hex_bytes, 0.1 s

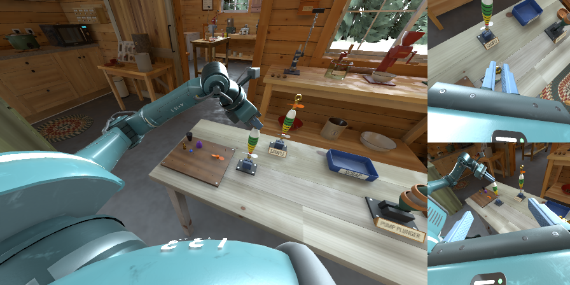R 393 110 0, -44 28 85, 88 -3 47, 110. L 140 260 387, 66 72 22, 31 0 -95, 13. Base. Head 28 41. Camera 473, 0 66 75, 100 0 0

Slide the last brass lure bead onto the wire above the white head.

800800800800800800000800800800800800800BF6800800800800800
